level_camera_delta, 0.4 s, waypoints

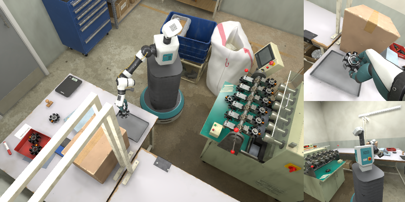R -216 1476 841, 27 95 -14, -48 0 -88, 11, tips 14 29 124, 19 67 125, 7 45 63, -10 43 56, -22 42 51. Base. Camera 2469, 0 85 53, 100 0 0

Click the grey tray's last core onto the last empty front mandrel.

R543444518499467499489t506527490i500471488m500500500r500500500l500500500 B500500500
